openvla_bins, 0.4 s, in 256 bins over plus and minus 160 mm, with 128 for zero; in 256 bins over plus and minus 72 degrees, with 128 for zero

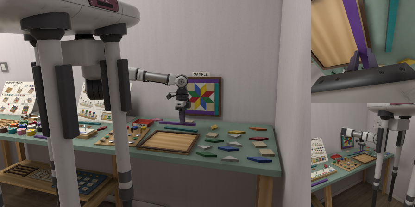R 149 98 1362, 4 98 20, 38 -20 90, 23. Base. Camera 479, -4 -98 -21

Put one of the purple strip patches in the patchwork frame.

128 136 129 128 128 128 43 128 128 128
